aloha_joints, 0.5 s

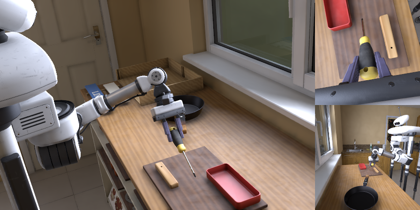R joints -76 74 75 107 75 99 68, 664 103 120, -7 -47 -88, -98 19 -2, 33. Torso joints 670. Base. Camera 74 -891 760, 43 81 -40, 85 -52 -12
[-1.326, 1.283, 1.303, 1.861, 1.308, 1.721, 1.185, 0.30, 0.670, 0.000, 0.000, 0.000]

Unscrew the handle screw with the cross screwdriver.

[-1.249, 1.599, 1.373, 2.027, 1.429, 1.702, 0.970, 0.28, 0.672, 0.000, 0.000, 0.000]
